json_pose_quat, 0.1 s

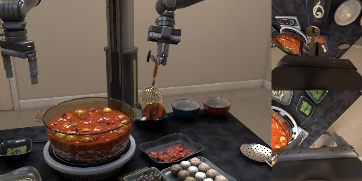R 601 113 227, 0 0 -100, 0 -100 0, 110. L 262 441 244, 45 17 -88, -60 78 -16, 8. Camera 1238 960 546, -79 -51 -35, -54 84 -1
{"right": {"position": [0.601, 0.113, 0.227], "rotation": [0.002, 1.000, 0.000, -0.001], "gripper": 0.110}, "left": {"position": [0.262, 0.441, 0.244], "rotation": [0.249, -0.330, 0.910, 0.001], "gripper": 0.008}}

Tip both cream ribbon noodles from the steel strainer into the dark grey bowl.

{"right": {"position": [0.602, 0.113, 0.227]}, "left": {"position": [0.287, 0.453, 0.270], "rotation": [0.184, -0.364, 0.913, -0.013], "gripper": 0.000}}
